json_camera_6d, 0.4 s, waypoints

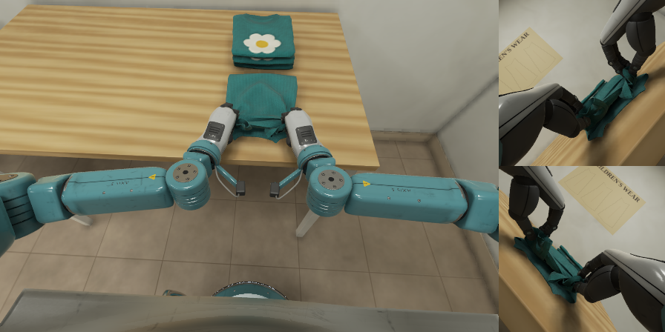R 95 -95 559, -4 -20 98, -14 -97 -21, 0, tips 16 47 121, 22 60 126, 4 52 122. L -44 -102 561, 11 -20 97, -22 95 22, 0, tips 17 -45 121, 21 -61 126, 5 -59 125. Base. Camera 1267, 0 -51 -86
{"right": {"position": [0.095, -0.095, 0.559], "rotation": [-0.989, 0.149, -0.012, -0.143, -0.968, -0.206], "gripper": 0.000, "thumb": [0.016, 0.047, 0.121], "index": [0.022, 0.060, 0.126], "middle": [0.004, 0.052, 0.122]}, "left": {"position": [-0.044, -0.102, 0.561], "rotation": [0.970, 0.236, -0.064, -0.216, 0.951, 0.220], "gripper": 0.000, "thumb": [0.017, -0.045, 0.121], "index": [0.021, -0.061, 0.126], "middle": [0.005, -0.059, 0.125]}, "base": [0.000, 0.000, 0.000]}

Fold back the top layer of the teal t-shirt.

{"right": {"position": [0.094, -0.084, 0.553], "rotation": [-0.989, 0.149, -0.010, -0.144, -0.965, -0.219], "gripper": 0.000, "thumb": [0.021, 0.076, 0.103], "index": [0.019, 0.031, 0.112], "middle": [0.005, 0.044, 0.118]}, "left": {"position": [-0.045, -0.091, 0.555], "rotation": [0.970, 0.237, -0.059, -0.218, 0.948, 0.234], "gripper": 0.000, "thumb": [0.020, -0.074, 0.104], "index": [0.019, -0.033, 0.112], "middle": [0.005, -0.046, 0.119]}, "base": [0.000, 0.000, 0.000]}
